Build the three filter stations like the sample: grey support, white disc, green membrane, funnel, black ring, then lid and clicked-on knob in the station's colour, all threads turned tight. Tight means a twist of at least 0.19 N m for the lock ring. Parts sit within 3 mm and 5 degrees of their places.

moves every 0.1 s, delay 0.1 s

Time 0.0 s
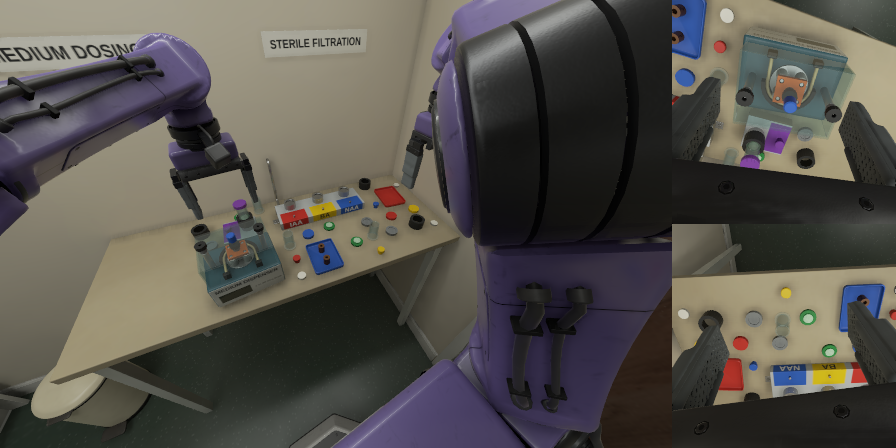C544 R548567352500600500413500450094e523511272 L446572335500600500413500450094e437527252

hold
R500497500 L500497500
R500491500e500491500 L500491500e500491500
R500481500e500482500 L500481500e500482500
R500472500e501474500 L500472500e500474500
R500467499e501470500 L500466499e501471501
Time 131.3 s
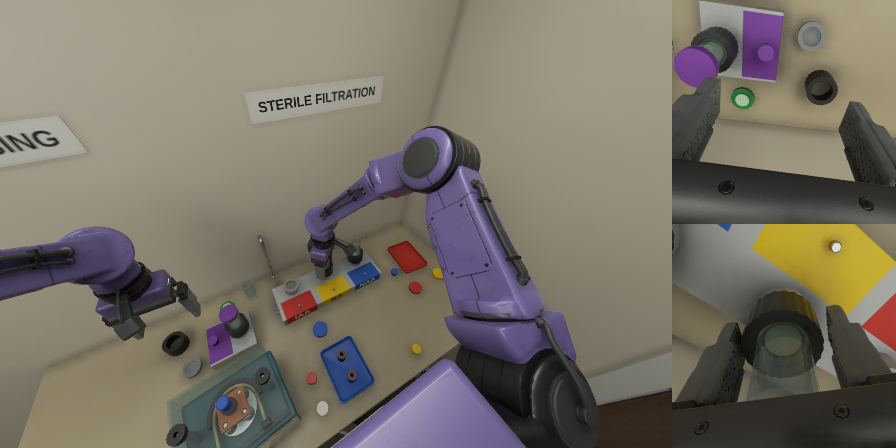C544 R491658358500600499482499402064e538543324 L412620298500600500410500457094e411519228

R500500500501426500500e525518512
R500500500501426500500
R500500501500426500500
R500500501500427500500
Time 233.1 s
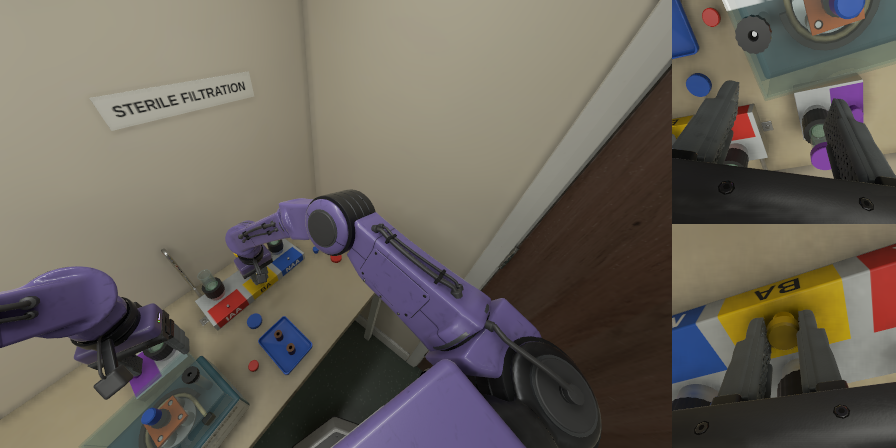C544 R437663352493599508425500434024e501562314 L418620282500600500411500455068e412514216

R501520500
hold
R501519500
hold
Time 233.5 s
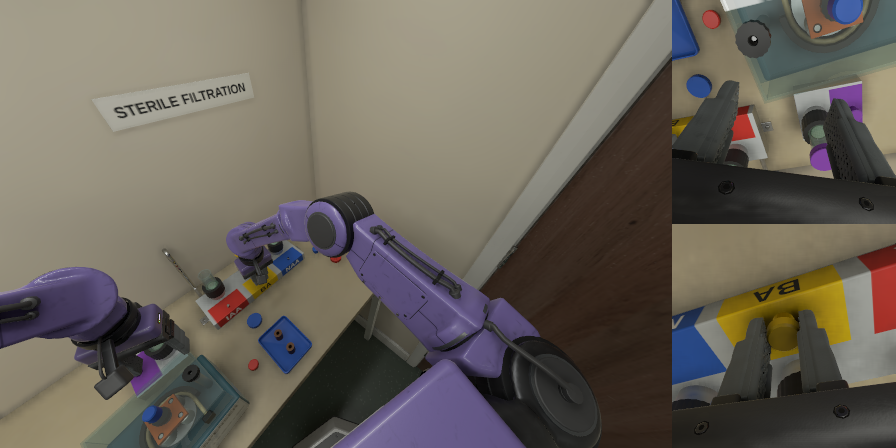C544 R436664353492599509425500434025e500563315 L417620282500600500411500455068e411514217

hold
hold
R501509500
R501501500
R501499500
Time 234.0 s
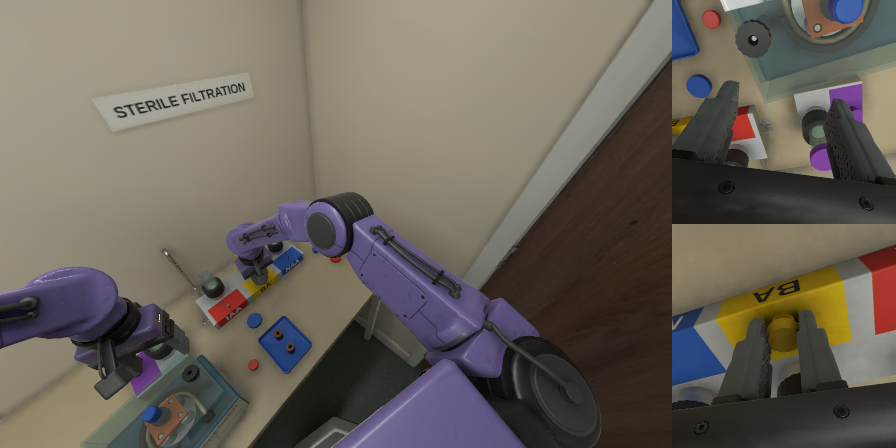C544 R436664353492599509425500434024e500563315 L417620282500600500411500455068e411514217

hold
hold
hold
hold
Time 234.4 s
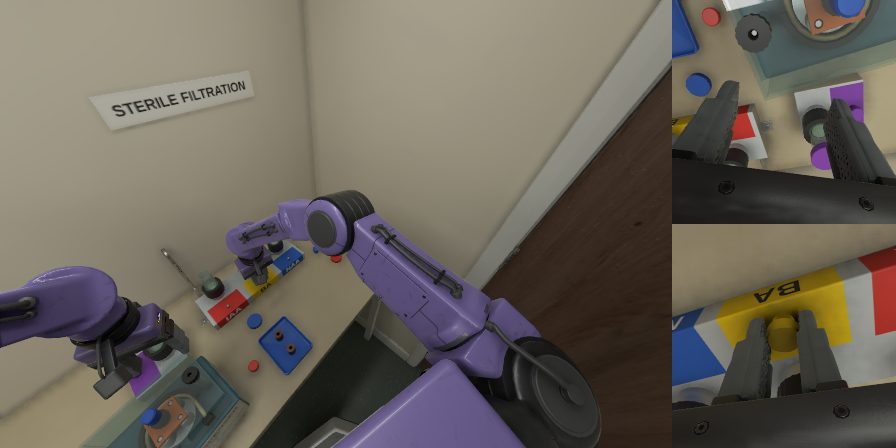C544 R437664352493599508425500434024e501562313 L418620282500600500411500455068e412514216

hold
R501499500500500500514
hold
hold
hold
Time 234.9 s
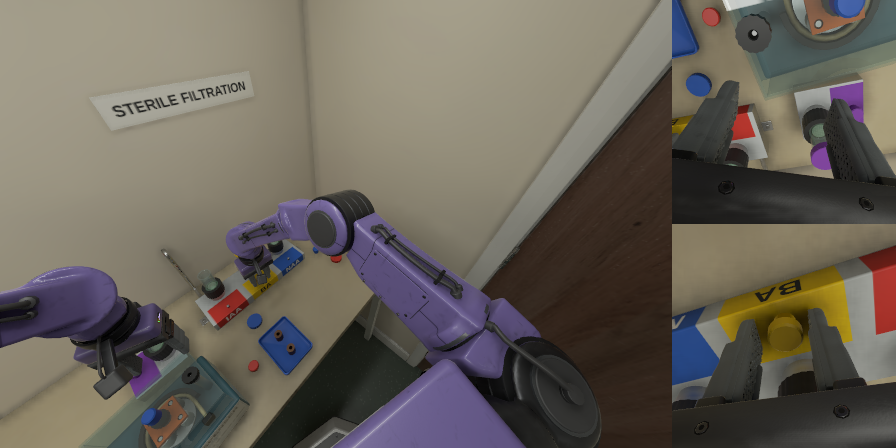C544 R437663352493599508425500434038e501562313 L418620282500600500411500455068e412514216

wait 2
R505482496499501499500
R513465490498502499500e514466500
R527454479497503497500
R539455468495504496500
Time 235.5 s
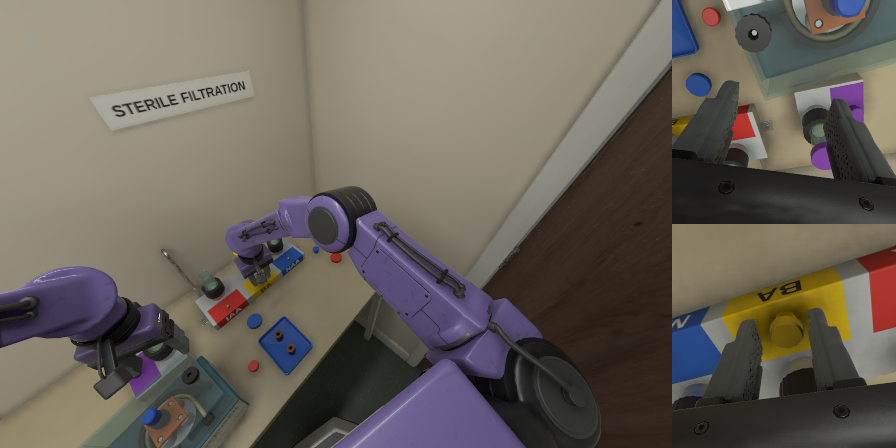C544 R439660351494600507425500434038e503558313 L418620282500600500411500455068e412514215

R545463463494505495500
R543471465494505496500
R531482475496504497500
hold
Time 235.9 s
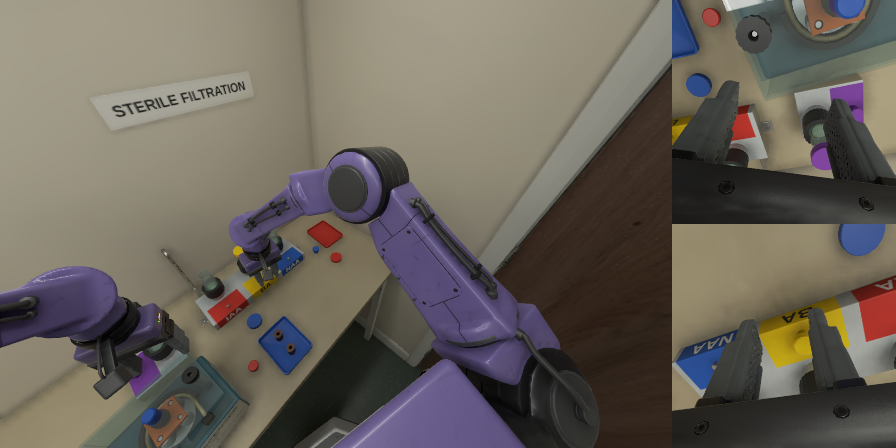C544 R450647342498600503422500438038e511541311 L418620282500600500411500455068e412514216

R507497494
R502499498
R501500499499500499500
hold
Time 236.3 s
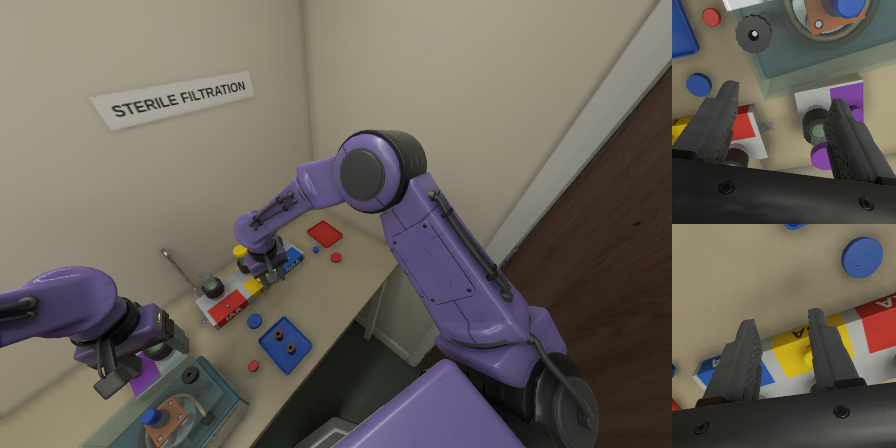C544 R455645338499600501420500439038e513537309 L418620282500600500411500455068e412514216

hold
hold
B500500501
B504500511
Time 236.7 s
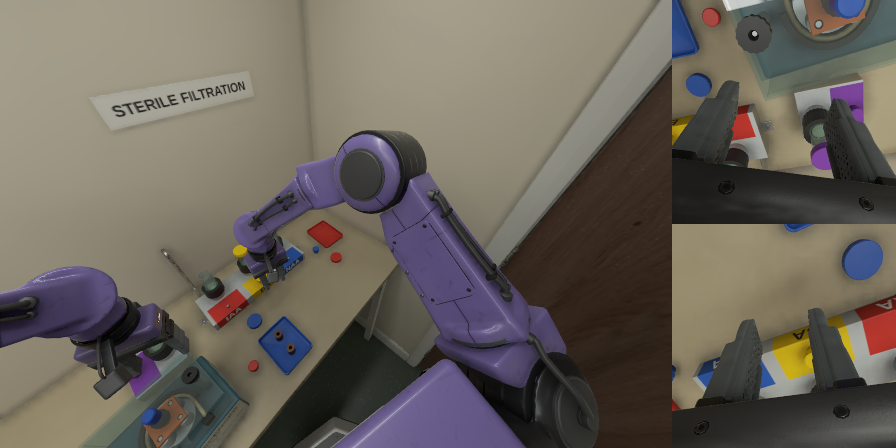C544 R455645338500600500420500439038e513537309 L418620282500600500411500455068e412514216

B509500528
R498500500 B516501547
L497501500 B519501560
R495501500 L496501500500499500500 B521501563
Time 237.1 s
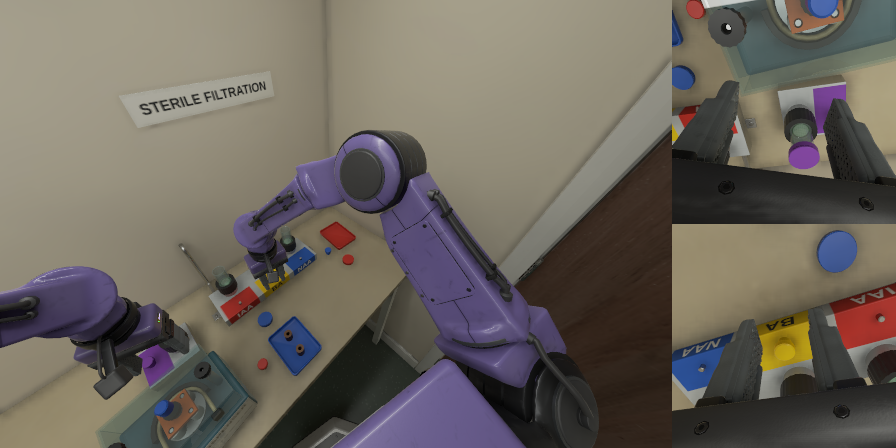C544 R454645338499600500420500439038e515537308 L417620282500600500411500455068e411514217

B519501557
B515501544
R503499499 L503499499 B508500524
hold
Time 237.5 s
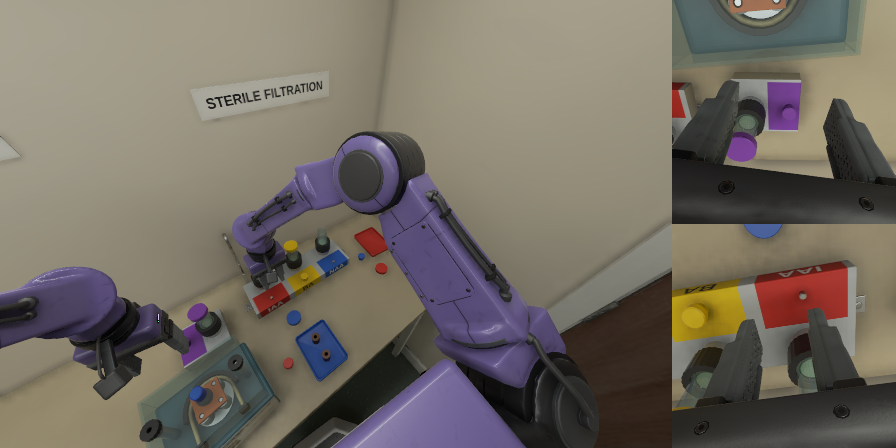C544 R455645338500600500420500439038e515537308 L418620281500600500411500454068e413514216

R504499500 L504499500
L503499500500501500500
hold
hold
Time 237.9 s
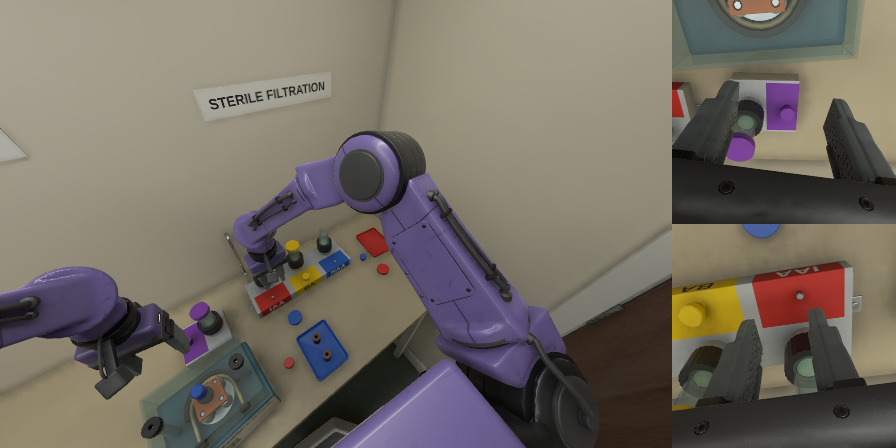C544 R454645338500600500420500439038e512537309 L418620282500600500411500455068e412514216

R499500500 L498501500500500500500
L500500500
hold
hold
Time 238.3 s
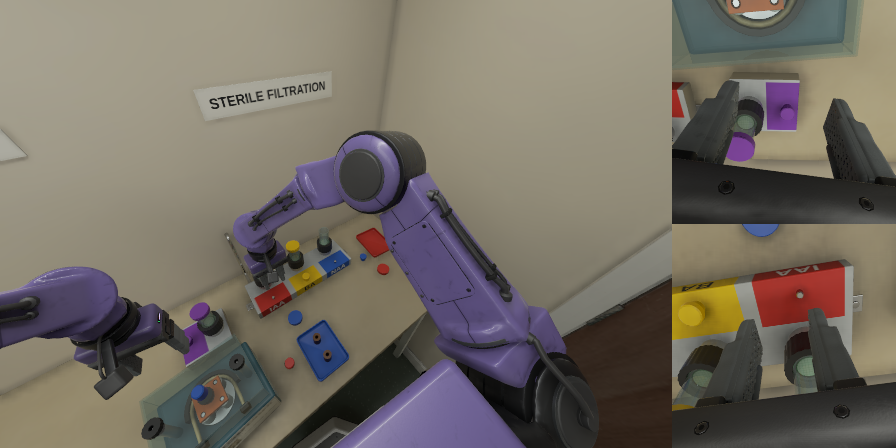C544 R455645338500600500420500439038e513537309 L418620282500600500411500455068e412514216

hold
hold
R504502495
R510507489500501500526
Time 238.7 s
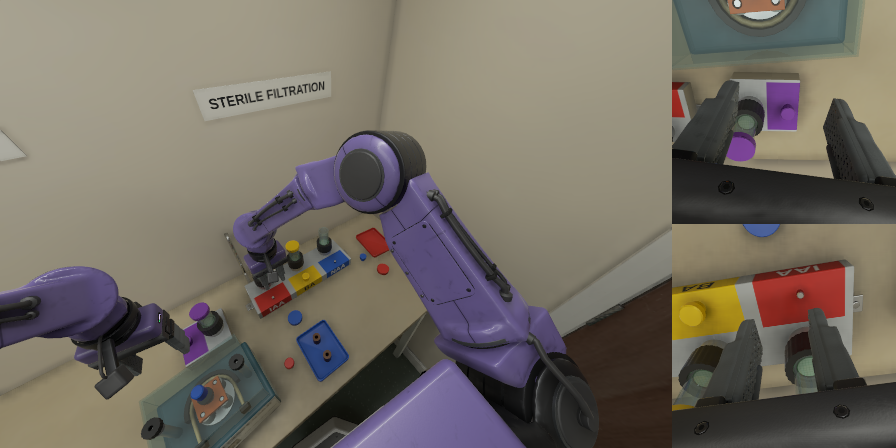C544 R455645338500600500420500439038e513537309 L418620282500600500411500455068e412514216

R519522481
R525539475500502500500
R529552470
R529556470500502500500
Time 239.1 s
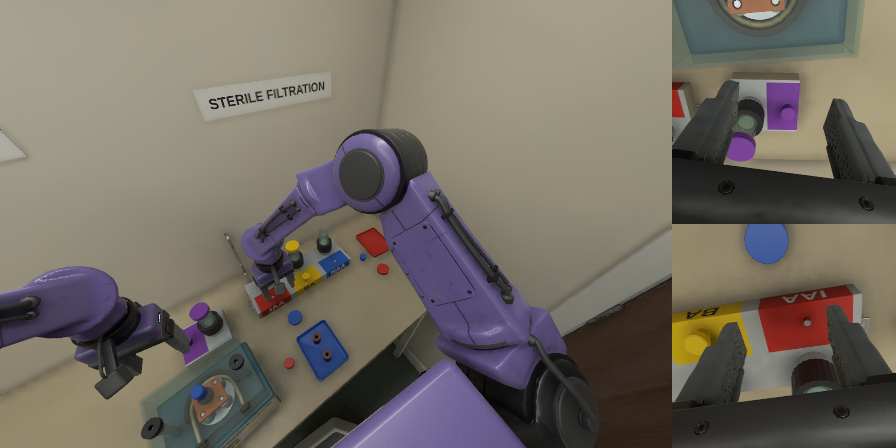C544 R459650334500600500420500440064e513536308 L418620282500600500411500455068e412514216

R525549474
R519538481
R511523488
hold
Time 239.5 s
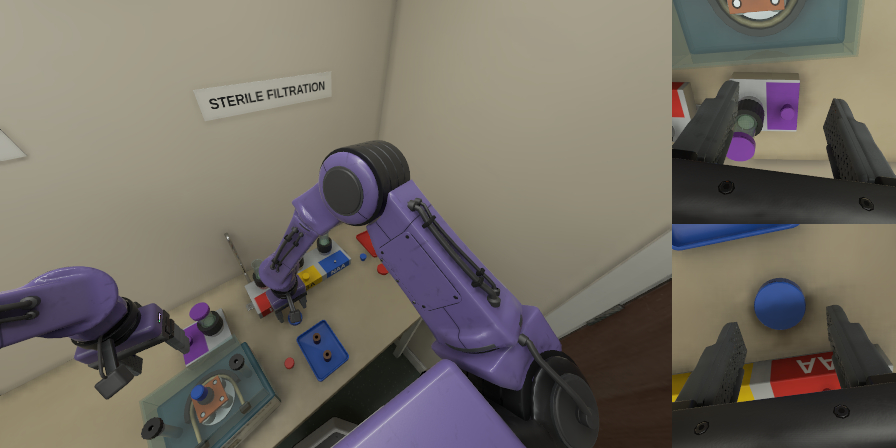C544 R467667325500600500419500442064e508540308 L418620282500600500411500455068e412514216

R502504497
hold
hold
hold
R500507501
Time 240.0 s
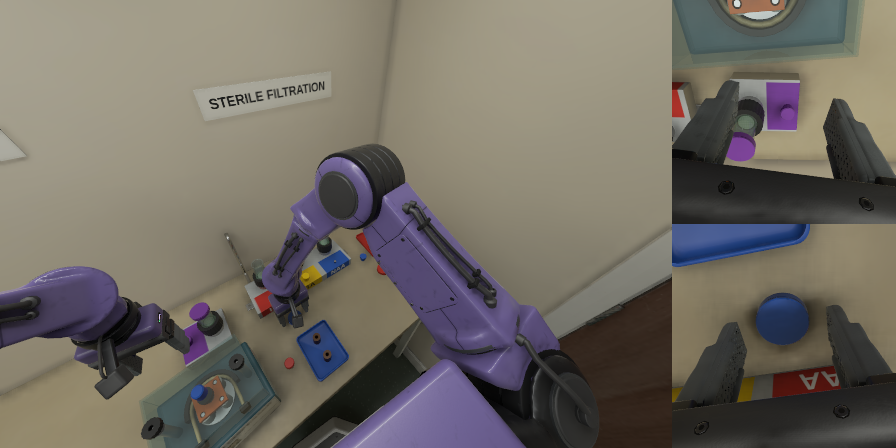C544 R468669324500600500419500442064e507541307 L418620282500600500411500455068e412514216

R501514502
R501517501
R501514501
R500509500
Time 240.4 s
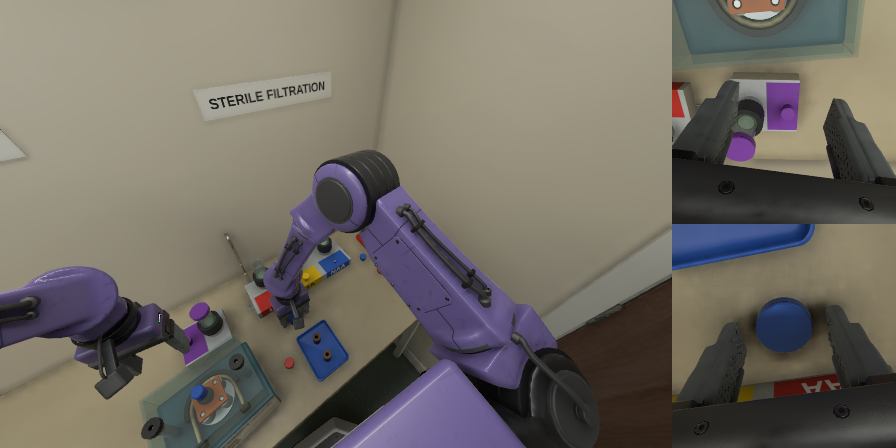C544 R468672324500600500419500442064e506543308 L418620282500600500411500455068e412514216

hold
hold
R500500500500500500474
hold
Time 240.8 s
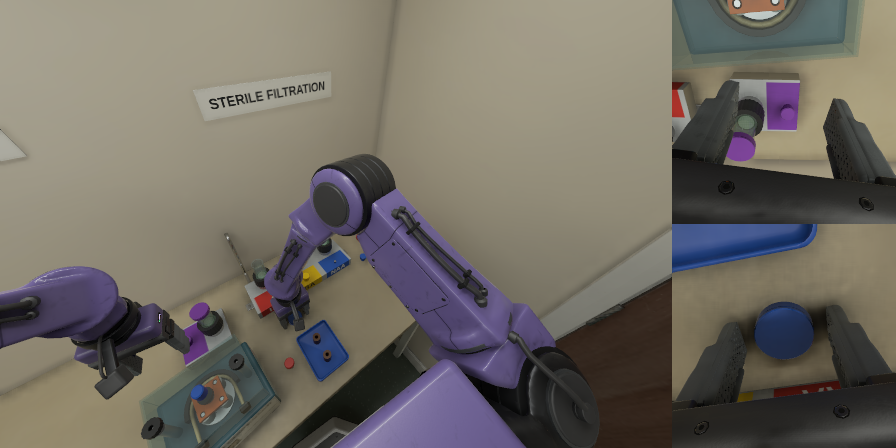C544 R468674324500600500419500442064e505545309 L418620282500600500411500455068e412514216

hold
hold
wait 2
R501489503
R503477509
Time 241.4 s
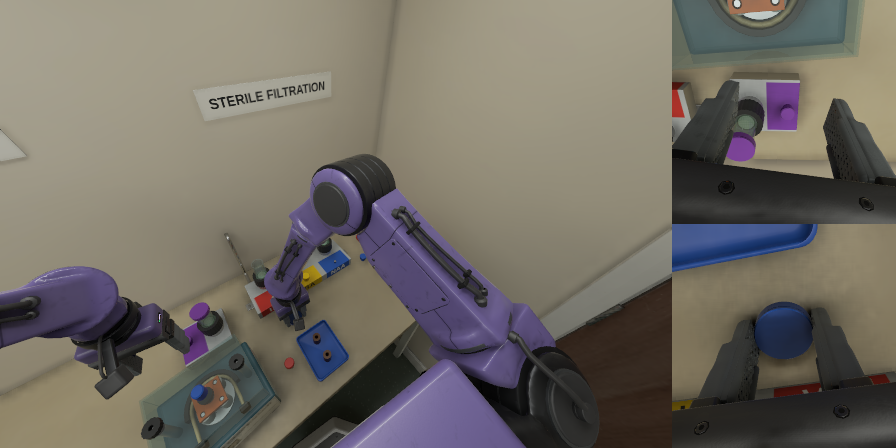C544 R468674324500600500419500442043e505545309 L418620282500600500411500455068e412514216

R507460519
R511449530
R514444540e544472510
R517444547e546477512
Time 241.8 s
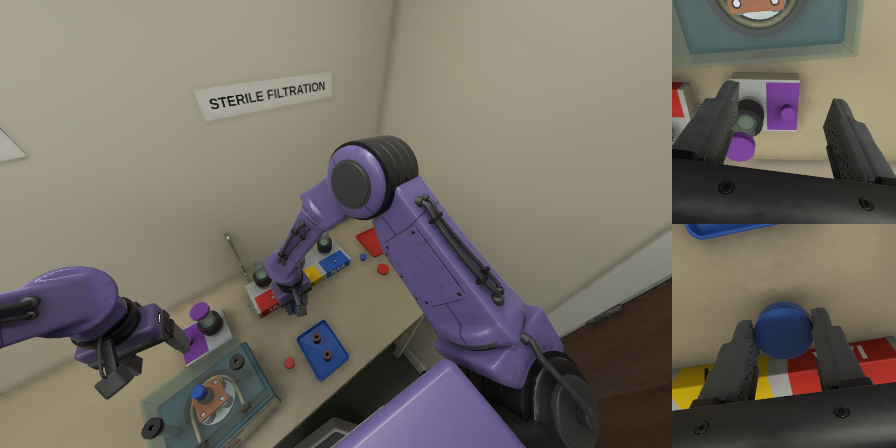C544 R470662330500600500419500441043e511539309 L418620282500600500411500455068e412514216

R518448553e544484513
R519451558e540490513
R520454560
R521456561
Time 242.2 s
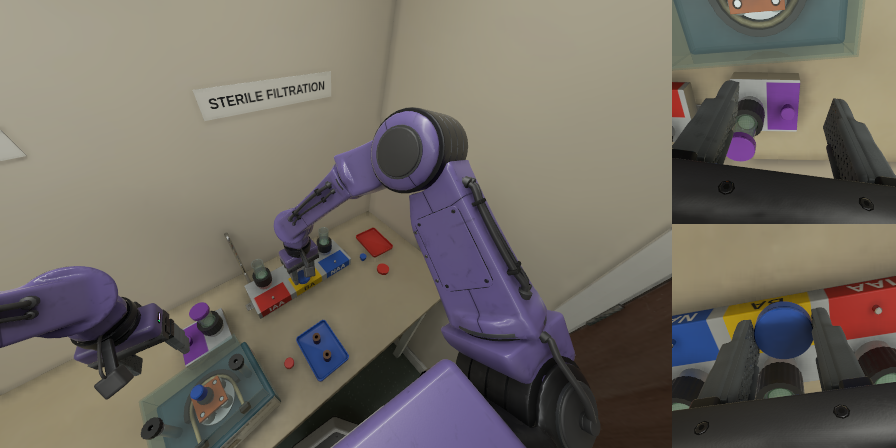C544 R476646346500600500419500441043e525533313 L418620282500600500411500455068e412514216

R522460562
R523465565
R524471567
R523476567
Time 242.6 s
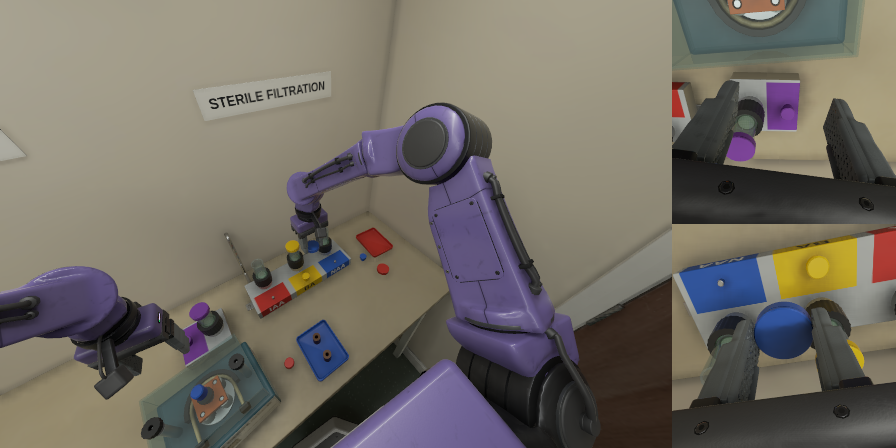C544 R482634365500600500419499442043e534533317 L418620282500600500411500455068e412514216

R520482558
R515487544
R510493527
R505496513
